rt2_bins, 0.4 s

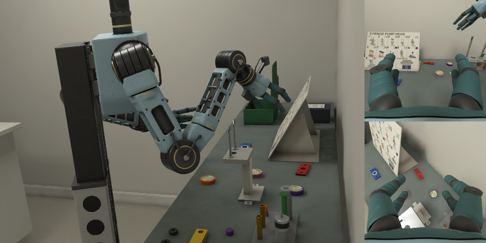R 495 -113 304, 68 30 -67, 41 -91 0, 74, tips 19 -45 131, 19 45 131, -19 45 131, -19 -45 131. L 287 213 196, 91 -41 8, -41 -91 0, 112, tips 19 66 131, 19 -66 131, -19 -66 131, -19 66 131. Base. Camera 62 -1314 610, 11 96 -27, 99 -14 -8

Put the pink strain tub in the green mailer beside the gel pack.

0 144 117 70 109 159 153 87 128 128 128 128 128 128 128 128 128 128 128 128 179 124 109 151 177 127 14 128 125 127 128 131 127 128 131 127 128 125 127 128 128 128
